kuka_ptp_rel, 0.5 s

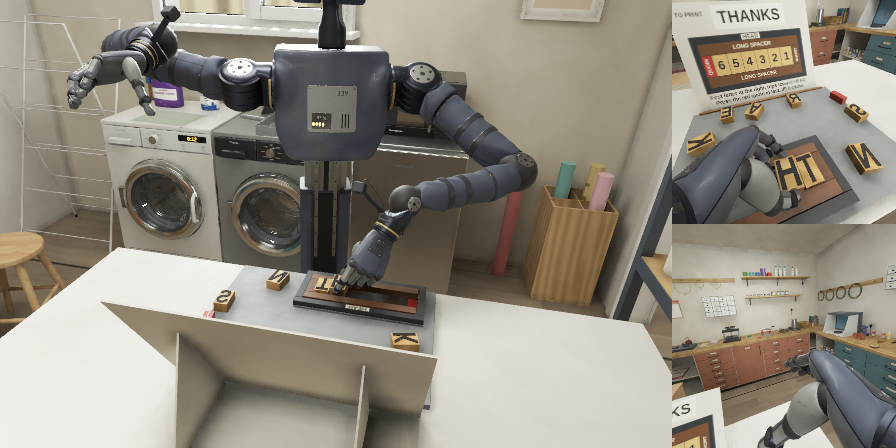R joints 63 111 -38 141 -127 61 -64, 441 -404 432, 74 21 -64, 51 -80 33, 96, tips 15 -12 123, 21 106 124, 4 106 125, -13 107 122, -28 104 102. L joints 53 42 -80 115 43 -45 72, 448 6 55, -22 -49 -85, -95 30 7, 29, tips 14 -15 125, 16 -74 126, 7 -45 63, -10 -43 56, -22 -42 51. Torso joints 756. Base. Camera 1309 -81 627, -89 8 -45, 7 100 3

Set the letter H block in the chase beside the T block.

R: PTP_REL {A1 0.17, A2 0.32, A3 -0.13, A4 0.11, A5 0.11, A6 -0.22, A7 0.03}
L: PTP_REL {A1 -3.46, A2 0.21, A3 0.68, A4 1.59, A5 -7.12, A6 1.04, A7 2.26}
L: GRIP(14.0)
L: SET_thumb({thumb_x 1.5, thumb_y 0.4, thumb_z 0.2})
